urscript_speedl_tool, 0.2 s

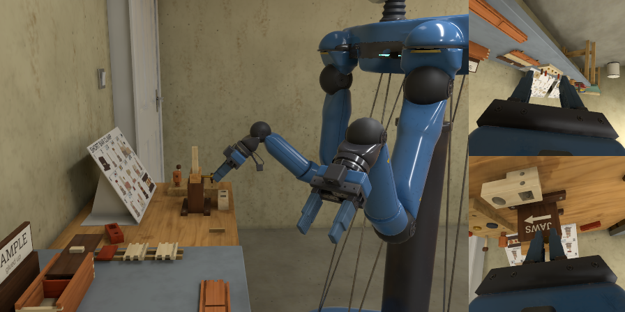R -63 414 1455, -69 72 -3, 5 1 -100, 15. L 149 294 694, -50 64 -58, 76 -1 -66, 52. Base. Camera 540, 0 23 97, 100 0 0

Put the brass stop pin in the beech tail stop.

speedl(in_tool([-0.014, 0.002, 0.018, 0.00, 0.00, 0.00]), a=5) # right
rq_move(255) # right
speedl(in_tool([0.000, 0.000, 0.000, 0.00, 0.00, 0.00]), a=5) # left
rq_move(115) # left
set_base([0.000, 0.000, 0.00])
